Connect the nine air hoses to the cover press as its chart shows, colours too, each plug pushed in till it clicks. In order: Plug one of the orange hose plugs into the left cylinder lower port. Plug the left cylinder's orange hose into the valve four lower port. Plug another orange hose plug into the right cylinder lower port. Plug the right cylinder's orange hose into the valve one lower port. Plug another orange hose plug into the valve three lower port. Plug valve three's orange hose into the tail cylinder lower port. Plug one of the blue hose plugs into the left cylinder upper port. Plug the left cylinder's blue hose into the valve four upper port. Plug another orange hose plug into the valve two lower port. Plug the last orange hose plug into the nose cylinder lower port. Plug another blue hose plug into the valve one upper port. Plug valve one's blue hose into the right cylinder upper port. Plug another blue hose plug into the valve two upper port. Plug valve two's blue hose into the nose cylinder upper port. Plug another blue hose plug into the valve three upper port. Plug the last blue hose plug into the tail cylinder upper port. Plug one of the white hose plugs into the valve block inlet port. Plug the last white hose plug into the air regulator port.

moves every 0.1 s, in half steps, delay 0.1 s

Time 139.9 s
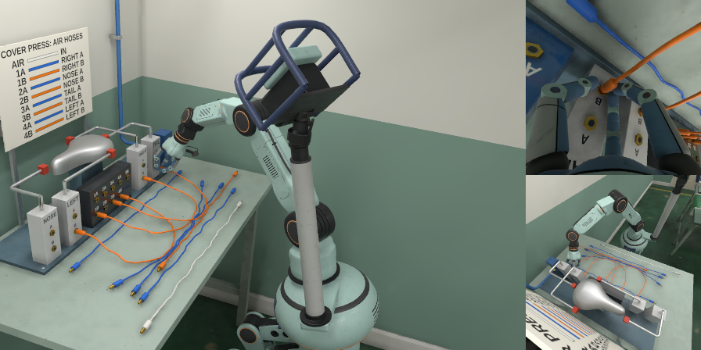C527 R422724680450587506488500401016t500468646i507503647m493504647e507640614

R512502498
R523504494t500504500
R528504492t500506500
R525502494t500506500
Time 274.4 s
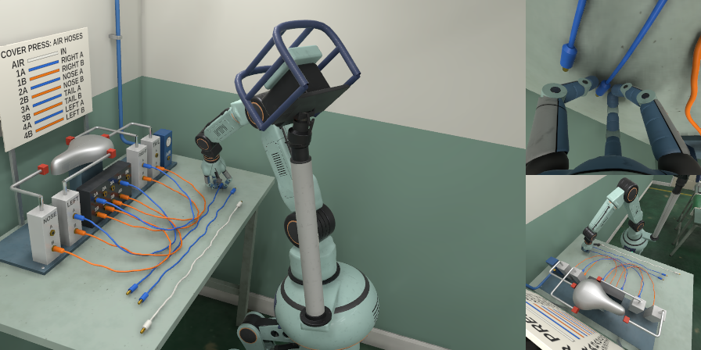C527 R477736677512593536402506519016t500467646i505503645m491504647e516628601

R500510500m505498499
Rt500505500
Rt500505500
Rt500505498i495498497m511496494
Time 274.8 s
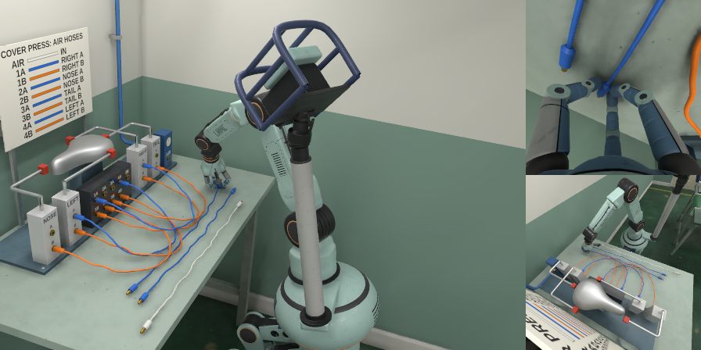C527 R477736677512592536402506519011t500472647i503501645m491503648e516628601

Rt500515493i483491487m524488483
Rt500524488i473485475m534483471
Rt500525487i471484473m536482468
Rt500524488
hold
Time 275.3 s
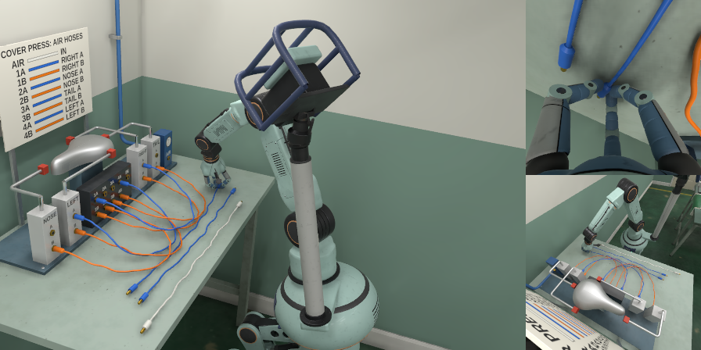C527 R477736677512592536402505519006t500476645i502500644m492501647e516628601

hold
R504492501
R502478498498498500500
R493456495498490500500t500521490i475486477m533485473
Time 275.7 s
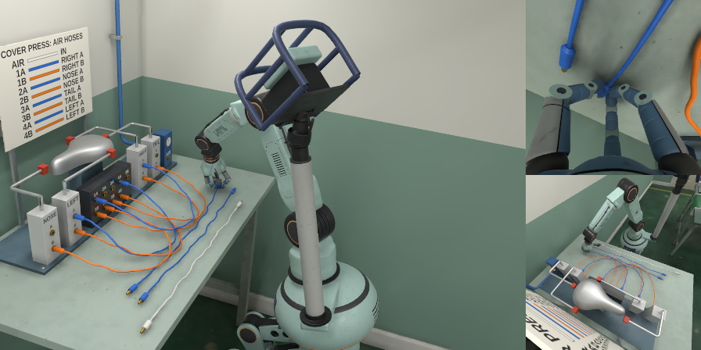C527 R477735677512593536402506519006t500476645i502500644m493500647e517628601

R484440487500480500500t500515493i480489484m527488480
R472430471500472502500
R461426455500466502500
R452432444500462500500
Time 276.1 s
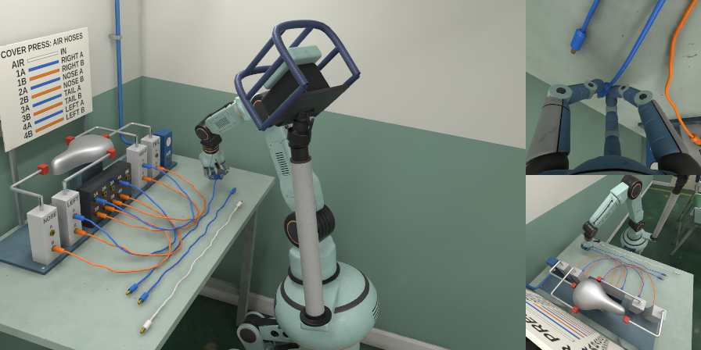C527 R473723674507593537400505506007t500476645i502500644m492501647e521623595

R448440437498462500500
R444450432498464502500
R441458429498464502500t500519492i477488481m530486477
R441468428498462502500t500521490i474486477m533485472
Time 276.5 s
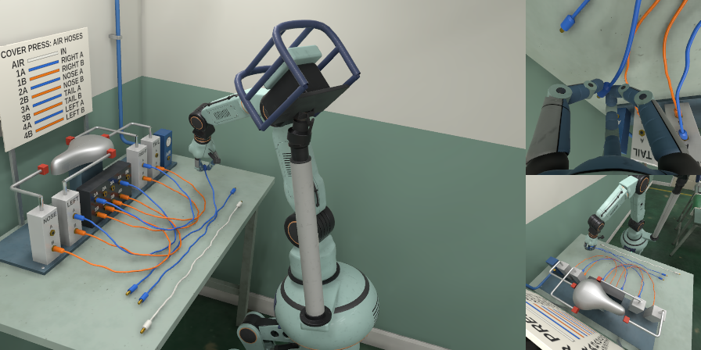C527 R462710660496593537403504477007t500476645i502500644m492501647e528619586

R439474425498462502500t500524488i472485474m535484469
R436478423498462502500
R436482423498464502500t500521490i474486477m533485472
R436486423498464502500t500523488i472485474m535484469
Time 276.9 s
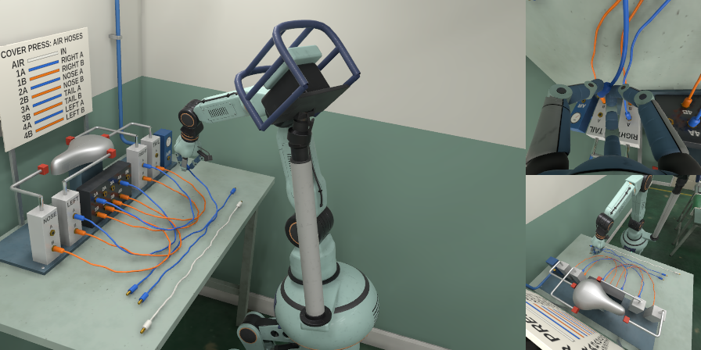C527 R448703643485593533413504451006t500476645i502500644m493500647e530618582

R436490423498462502500
R436496421498462502500
R436500423497462504500
R435504425498462502500
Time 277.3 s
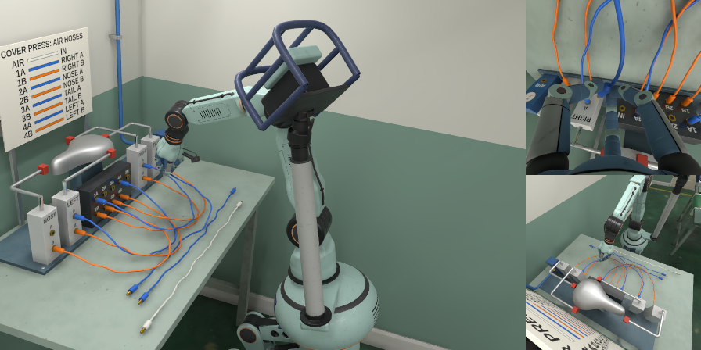C527 R434701625476593527430503428006t500476645i502500644m493501647e528618581

R433508426498464502500
R431516424496462501500
R433522428496462501500
R437528437498468502500
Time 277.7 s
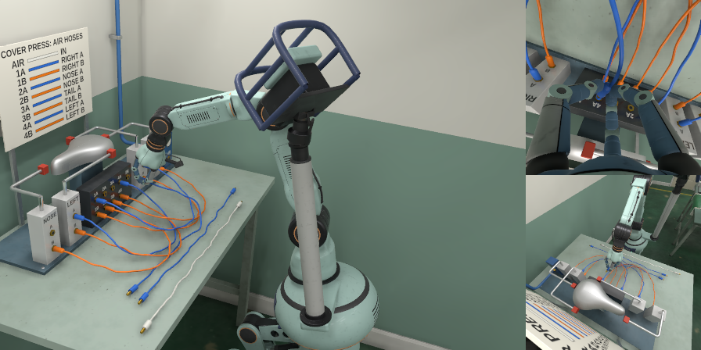C527 R419703608469593517454501411006t500476645i502500644m493501647e521621581

R442534446498474502500
R454534462498486502500
R467532478
R482522489t500521490i474486477m533485472
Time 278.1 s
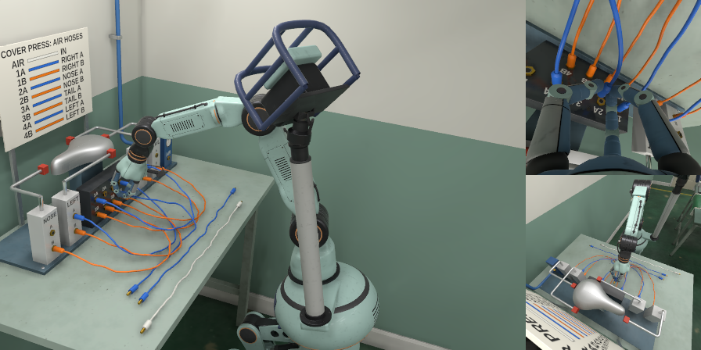C527 R407710596466594510471500404006t500476645i502500644m493501647e511626581

R491514494t500516494i480489484m527488480
R496506499
Rt500516493
hold
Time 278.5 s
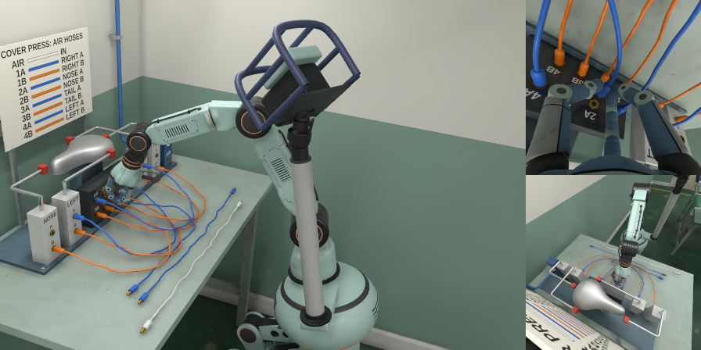C527 R404713594466593510471499404007t500476645i502500644m493501647e508628581

hold
hold
R496492501502500502500
R491484505504500503500
R489488504502500502500
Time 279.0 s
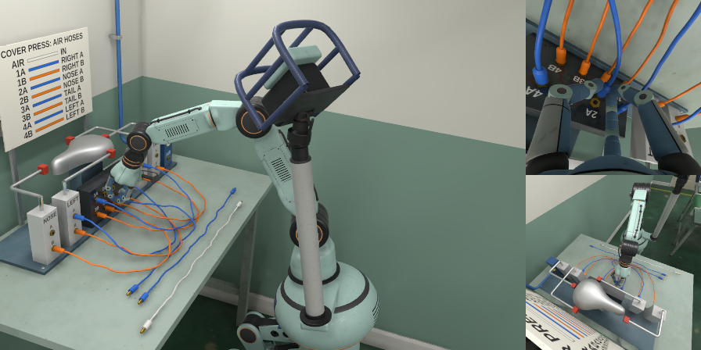C527 R403712594465593511471500404007t500475645i502500644m493501647e508628581

R489496504
R489500504
R489500502
R489500502
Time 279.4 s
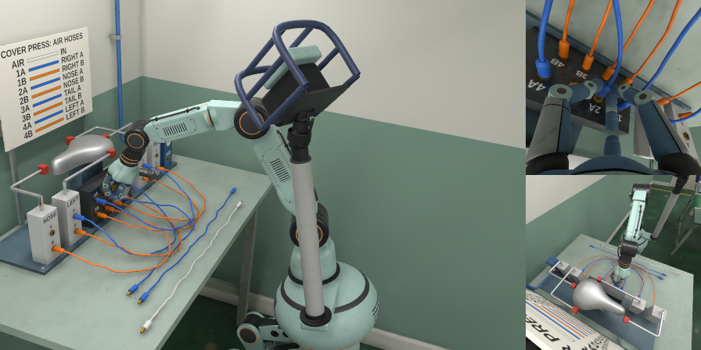C527 R401711595464593511471500404007t500475645i502500644m493501647e507628581

R489502504
R487502504
R485502506t500519491i476488480m530486476
R483502505t500522489i473486477m532485473
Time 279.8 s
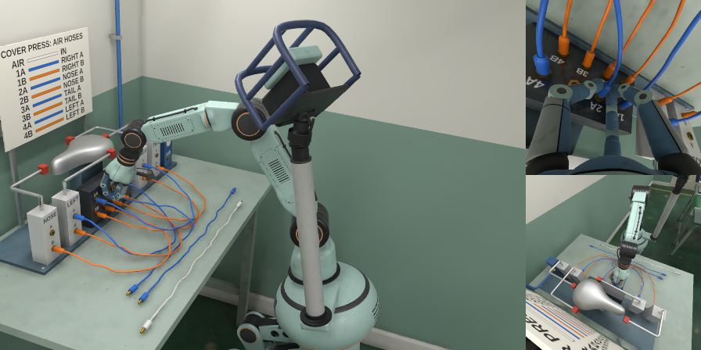C527 R399711596464593511471500404007t500475645i503500644m493501647e505630581

R485502504t500524487i471485473m534483469
R485502504t500524488
hold
R491502503
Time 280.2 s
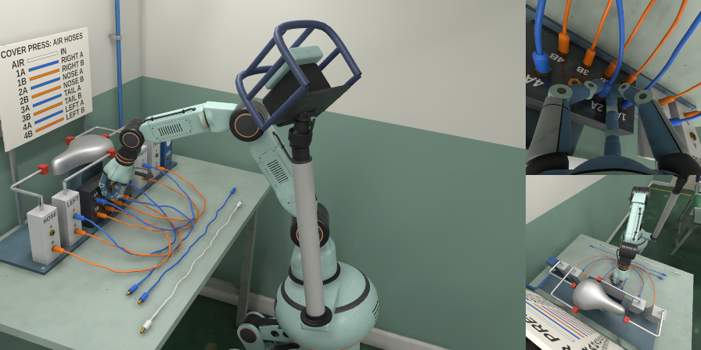C527 R398711596465593511470500404006t500476645i503500644m494500647e504631581

R496502501
hold
hold
Rt500504497i487494491m518492487
Rt500485500i504504502m499503500
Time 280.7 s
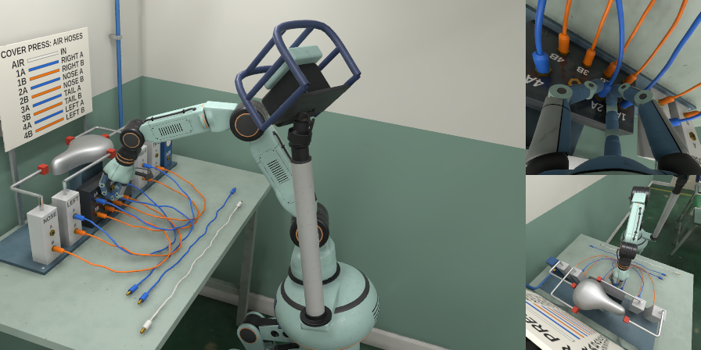C527 R398711596464593511471500404006t500476645i503500644m494501647e504631581

Rt500486499
Rt500485499m500503500
Rt500496501
Rt500503501m501501499
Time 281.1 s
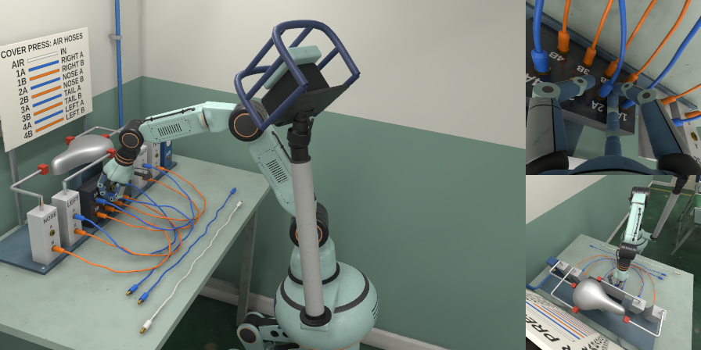C527 R397712596464593511471500404021t500461644i507503646m492504647e504631582

Rt500506502
hold
hold
hold
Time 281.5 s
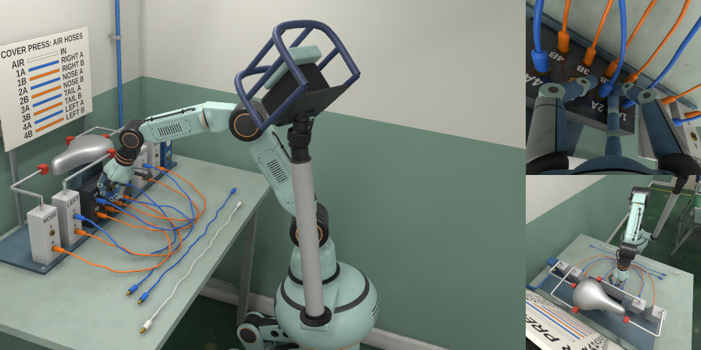C527 R397712596464593511471500404018t500466646i507504646m493504647e504631582

hold
R509500497501494504500t500504500i496498500m504498500
R517500495503490509500
R525498496502488511500t500504500
R525500498504484513500t500504500
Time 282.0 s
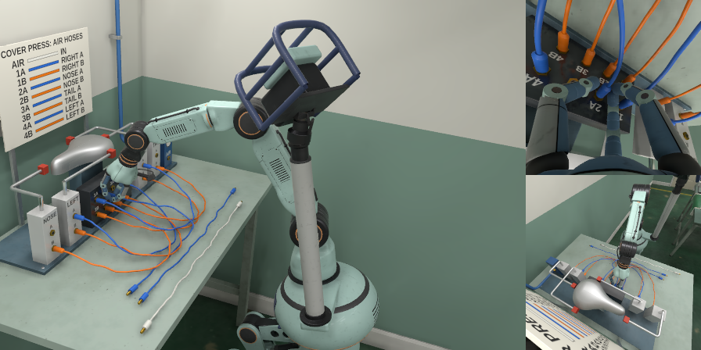C527 R400711596460591510476500403014t500469646i506503648m493503648e507629581

R518500501504482513500t500504500
R510500500502486511500t500504501m503499499
R504500501501492506500t500504501
Rt500505500
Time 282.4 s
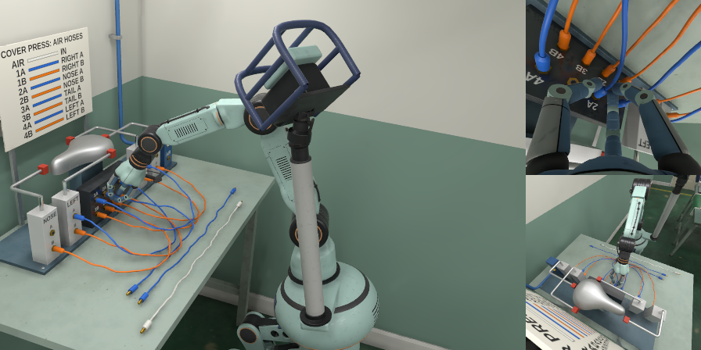C527 R403711595451587507487501401011t500474647i506503648m493503648e514625581

Rt500506500
Rt500506500
R500500502t500506500
Rt500506500
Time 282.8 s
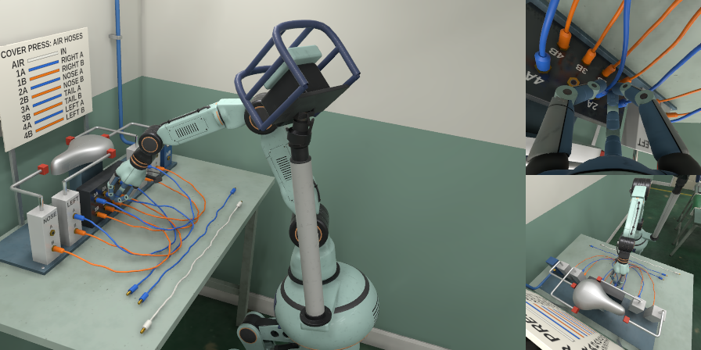C527 R403711596450587507487501401007t500480647i506502648m493503648e514624581

R498500502t500507497i490495494m511495494
R494500501t500507497i489495494m511494494
R489502504m511494494
R485502506
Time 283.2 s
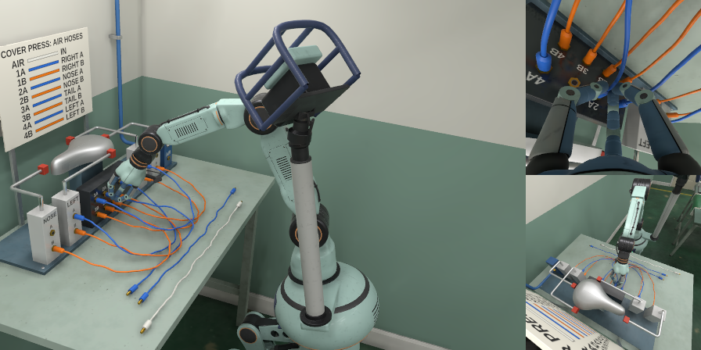C527 R403711596451587507487500401004t500483647i506502647m495503647e514625582

R481502507
R477500506
R477498506
R479500507
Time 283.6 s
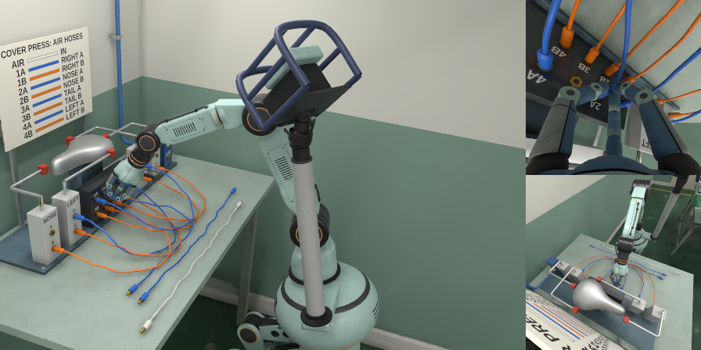C527 R401711597451587507487500401003t500484646i508502648m497504647e512626582

R481500505
Ri487495494
hold
hold
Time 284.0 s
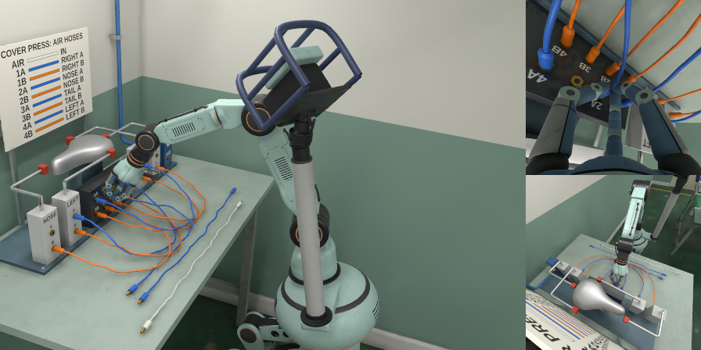C527 R401711597451587507487500401004t500485646i508502648m497505647e511626582

R494502499
R507500495
R507500497
hold
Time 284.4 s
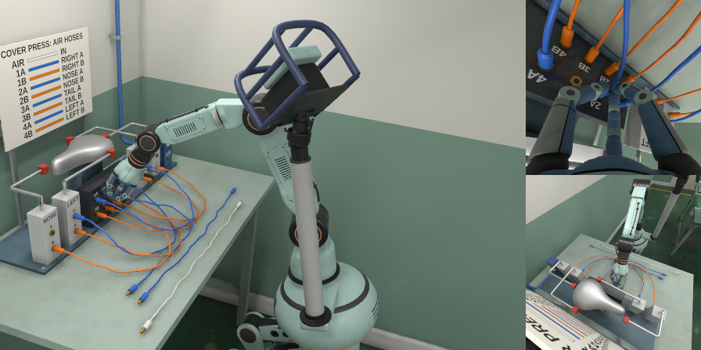C527 R401711596451587507487500401003t500484646i507501648m496503647e513625582

hold
Rt500479500i500503498m497501499
Rt500479497
Rt500481496
Rt500490499
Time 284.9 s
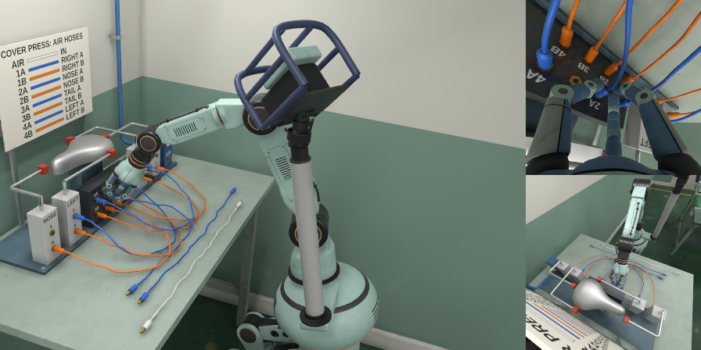C527 R402711596450587507487500401014t500470646i507503647m494504647e513625582

Rt500499502
Rt500502503
Rt500504502
Rt500503501
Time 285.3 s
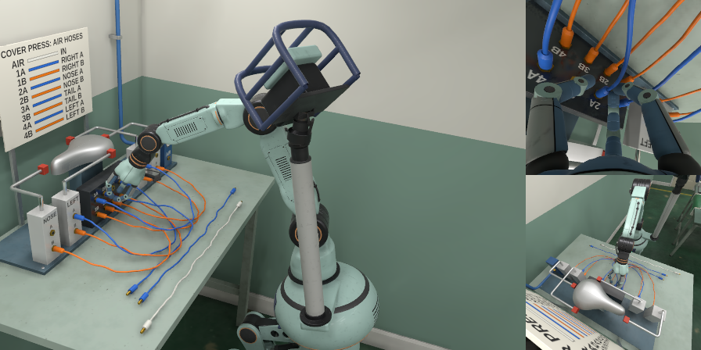C527 R402711596450587507487500401020t500463646i508504647m493505647e513625582

hold
hold
hold
R505492497
R510482491
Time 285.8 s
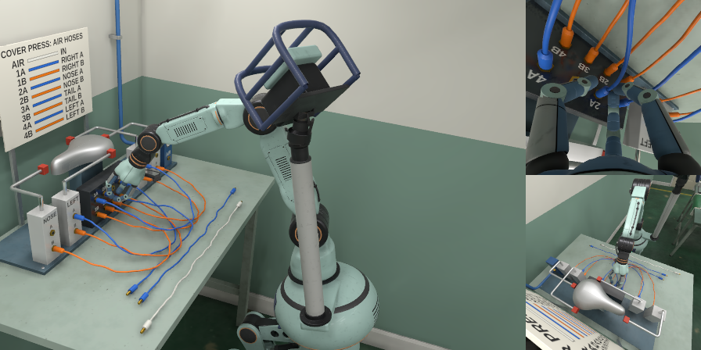C527 R402711596450587507487500401018t500466647i508504647m493505647e513625582

R522474479500494500500
R531470469500488500500
R541474450500478498500
R543480434501468496500
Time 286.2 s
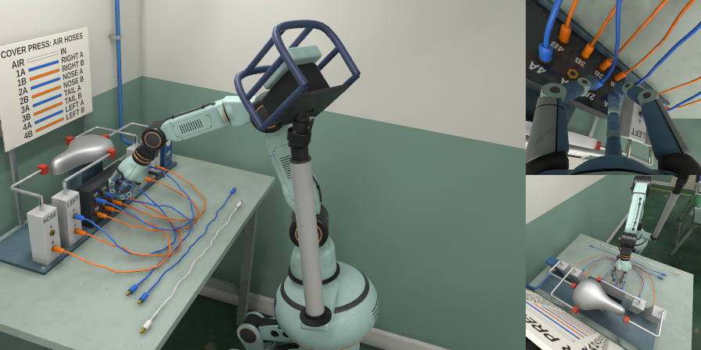C527 R406706592450586505492501400018t500466647i507504647m493504647e519622580

R541486424501462494500
R537492421501462494500
R536500419501462496500
R531504420501462496500
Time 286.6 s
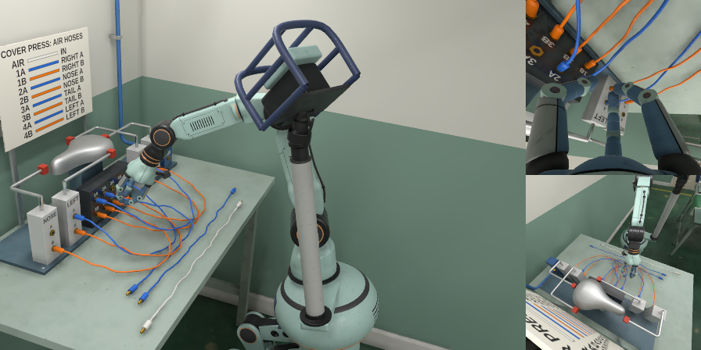C527 R416702576453588493518502402018t500466647i507504647m493504647e527619579

R532506418503460496500
R531510420503462496500
R531514420501462496500
R529518420501462496500
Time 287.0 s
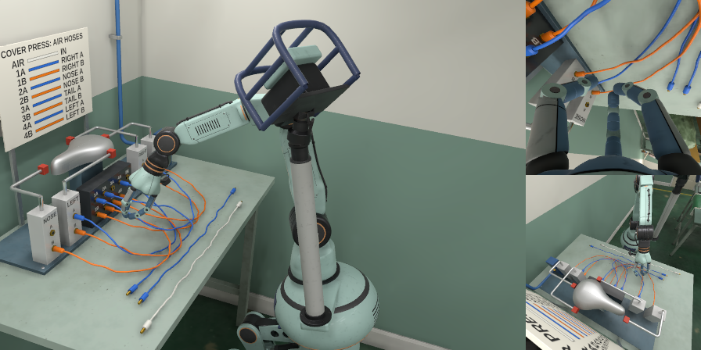C527 R423704558459589482545503411018t500466647i507504647m493504647e530618578

R527522419503462496500
R527524419503460496500
R529528422503462496500
R529534424502462498500
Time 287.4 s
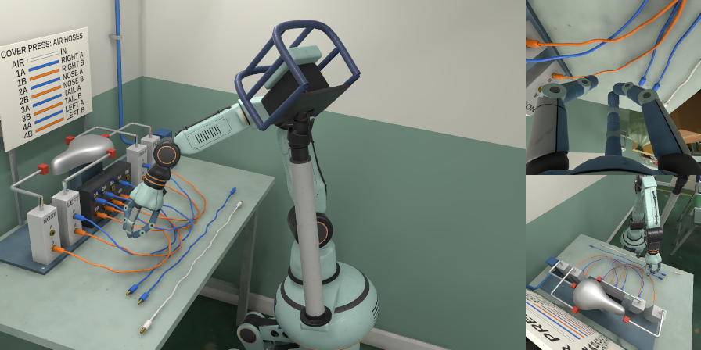C527 R430708540468591474569504428018t500466647i507504647m493504647e528618576

R526540427502462498500
R523544431504462499500
R520542442502468498500
R517538458500476500500
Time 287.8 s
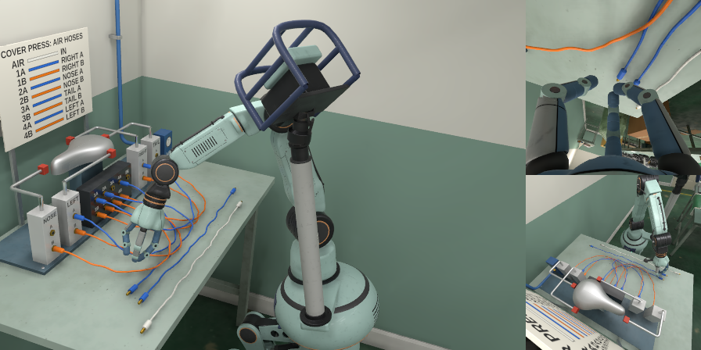C527 R436717524477592469587505451018t500466647i507504647m493504647e523620573

R510530473500488500500
R507520483
R503510492
hold
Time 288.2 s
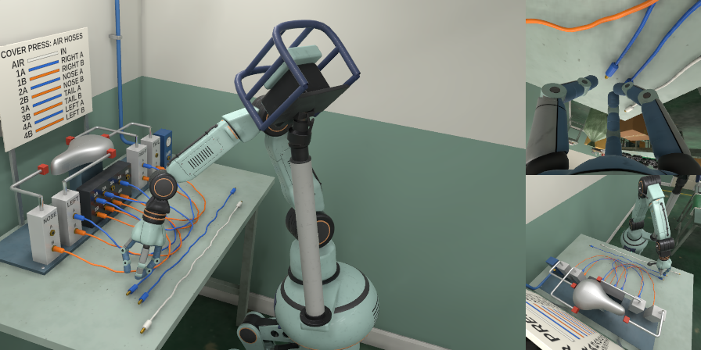C527 R439724517481592467592505461018t500466647i507504647m493504647e519622570

hold
hold
hold
R500516500
R502534500
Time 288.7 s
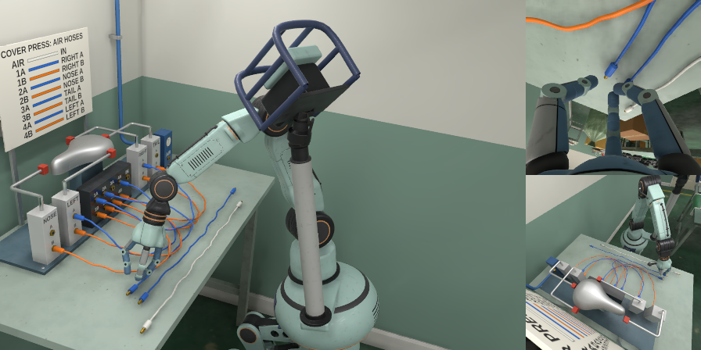C527 R439724517481592467592505461018t500466647i507504647m493504647e519622570

R500544500
R500546500502502500500
R500538500
R500524500
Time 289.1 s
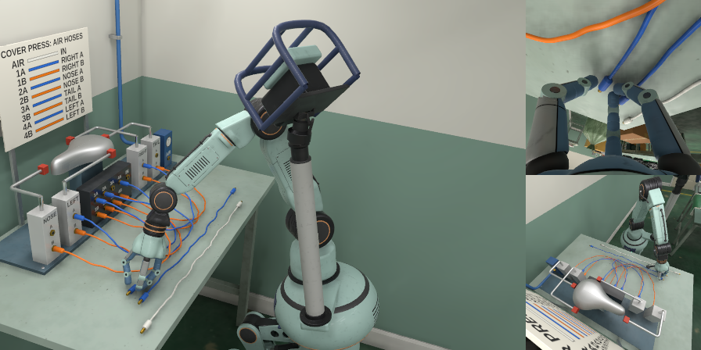C527 R439734517481593468592505460018t500466647i507504647m493504647e515624569

R500512502
Ri503501503
Ri506502505
Ri509503506
Ri513505507
Ri517506507
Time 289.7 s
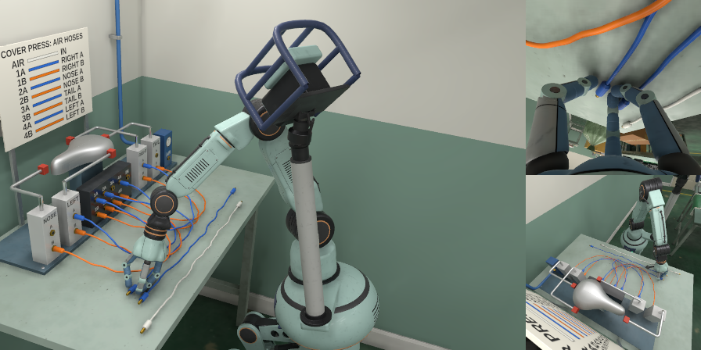C527 R440735517480593468591506460017t500466647i503503645m490504647e513624568

Ri520507508
Ri523508508
Rt500505500i501500502m506497499
Ri499499501
Rt500505500
Rt500505500
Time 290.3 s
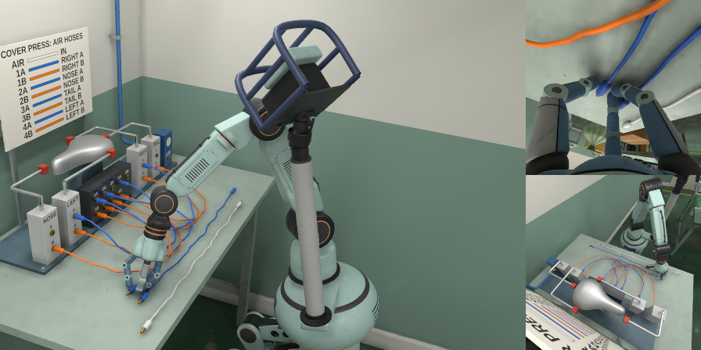C527 R440735517480593468591505460013t500470647i503502646m491504648e513624568

Rt500505500
Rt500505500
Rt500505498i495497497m512495494
R500506498t500515493i483490487m525488483
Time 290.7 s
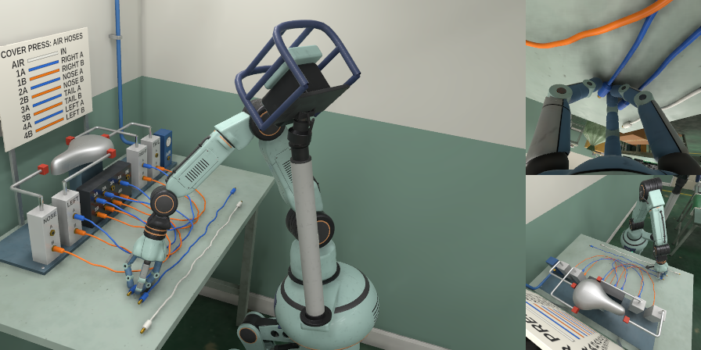C527 R439735517480593468591506460011t500473647i502502646m491503649e513624568

Rt500525487i473484474m534482470
Rt500526486i470483471m536482467
Rt500525487
hold
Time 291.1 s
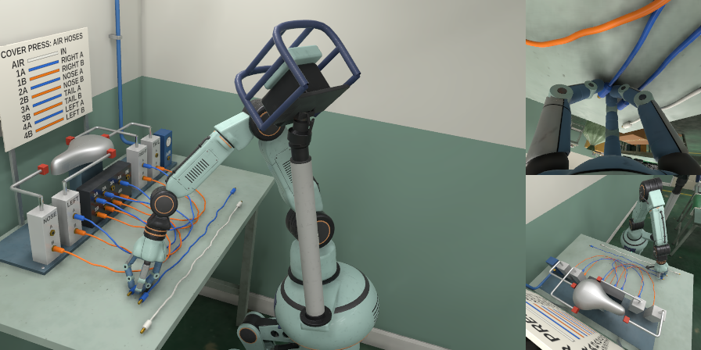C527 R440736517480593468591505460006t500476645i501501645m492501647e513624568

R500504500500500500500i471483473
hold
R500502500
R498490500
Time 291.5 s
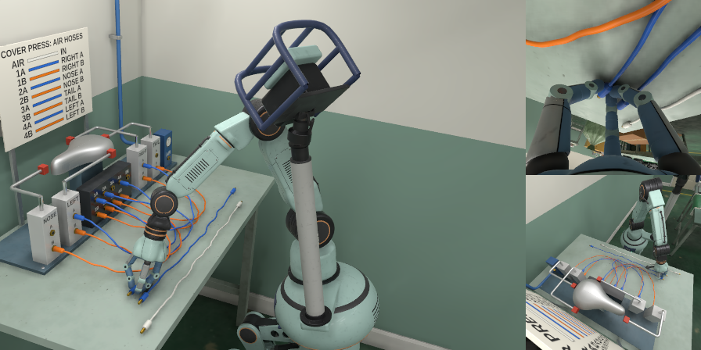C527 R440736517480592467591506460006t500477645i501501645m492501647e513624568

R498476500
R496466501500510500500t500519492i477486480m531486476
R491462505500520500500t500516493i479488483m528488479
R483454505500528498500
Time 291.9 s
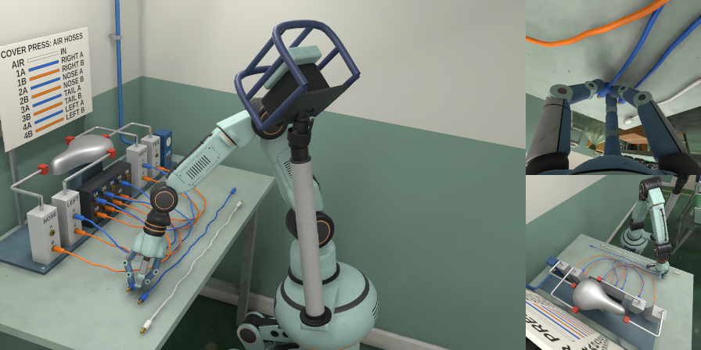C527 R439731517479593468590505457006t500477645i501501645m492501647e516623569

R479446505500532498500
R475446506500534498500
R472446510500536500500
R468450511498536500500
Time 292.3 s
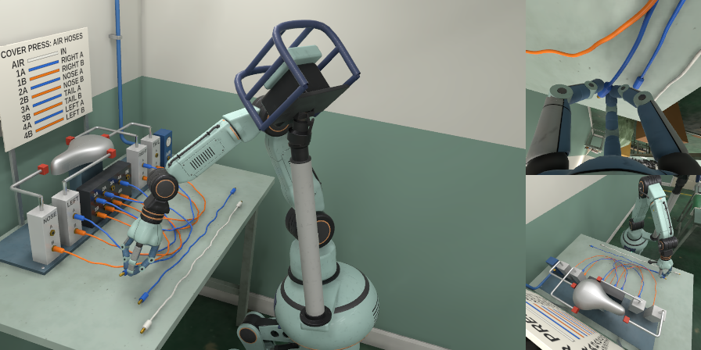C527 R435720518474593474578504438007t500476645i501501645m492501648e519621570

R464452510498536500500
R460456512500536498500
R458460511500536498500
R453464513500534500500
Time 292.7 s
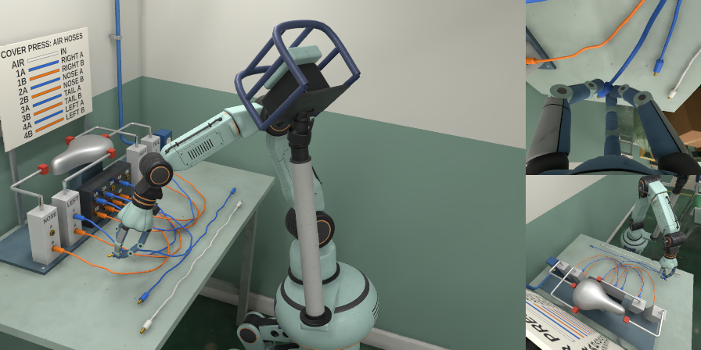C527 R427709521468593481558503419007t500476645i501501645m492501648e519621570

R449468514498534500500
R449476516498536500500
R447480516500536500500
R443486517500536500500
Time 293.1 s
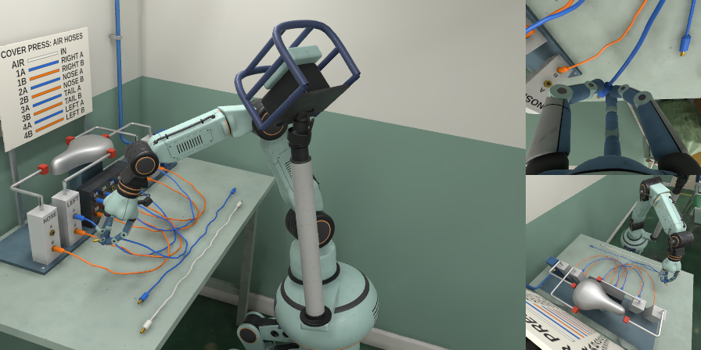C527 R416703524465593489534502406007t500476645i501501645m492501648e514624567

R443494517500534500500
R443502517500534500500
R443508517498536502500
R443516517498536502500
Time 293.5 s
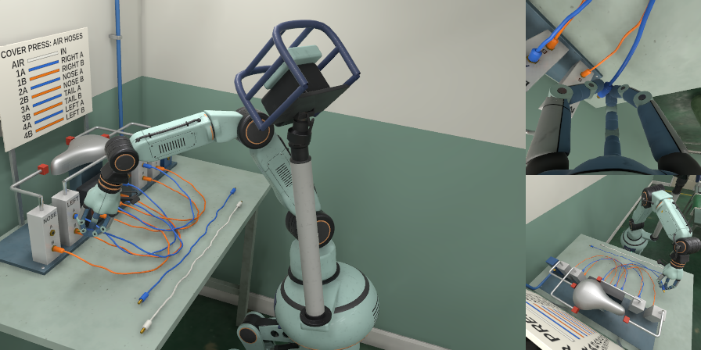C527 R403701528464593499508501400007t500476645i501501645m492501648e505630563

R447524516500534500500
R453530515500532500500t500518492i477487481m530487477
R460532512500530502500t500517493i479488483m528487479
R468532509500518502500
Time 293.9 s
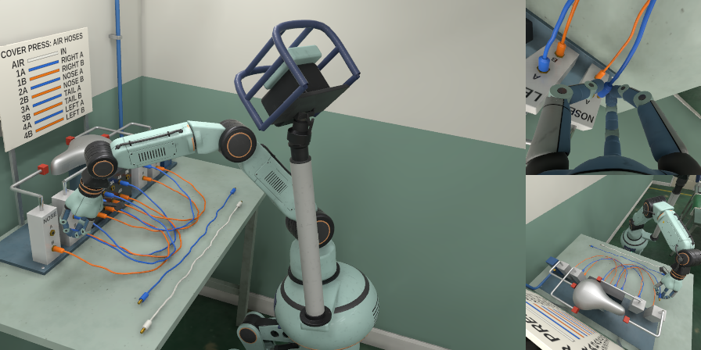C527 R391706532465594507482500402006t500476645i501501645m492501648e494639559

R474532508500508500500
R483524505
R491514503500500502500
R498506502
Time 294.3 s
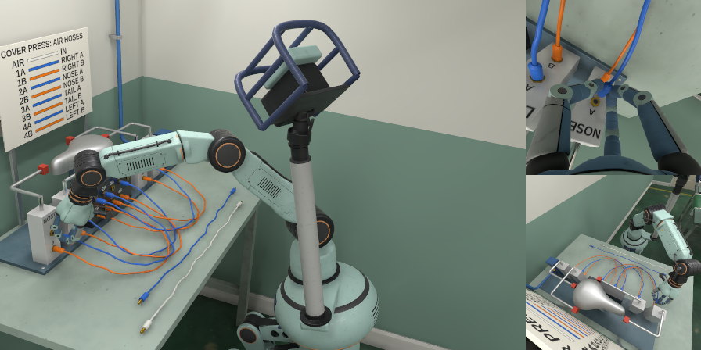C527 R386712533466594510473500404007t500476646i501501645m492501648e488645557

hold
hold
hold
hold
R496492499
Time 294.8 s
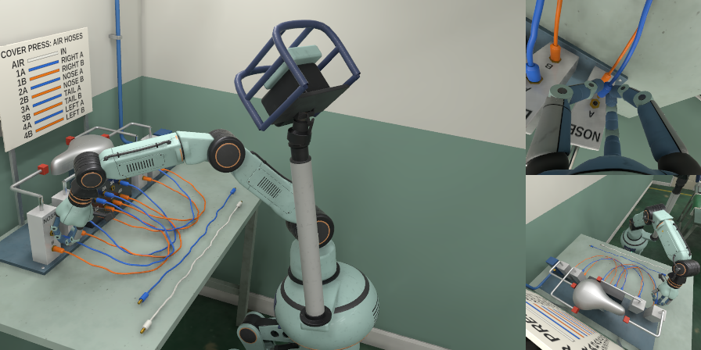C527 R385713534465593510473500404007t500476646i501501645m492501648e488645557

R492486501500498498500
R489490502
R487498504
R488500502
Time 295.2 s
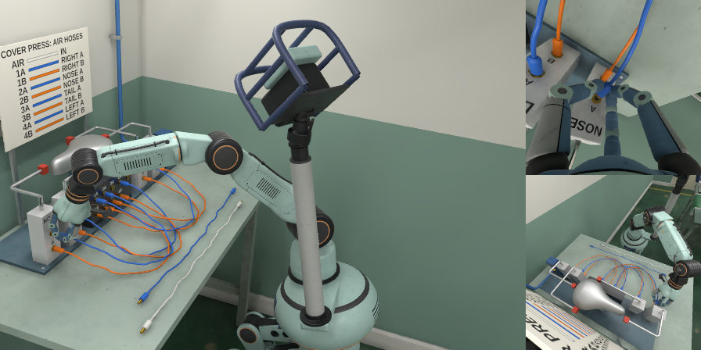C527 R383711534466594509474500403007t500476646i501501645m492501648e487647557

R489500502
R491500505
R489502504
R487502504t500517492
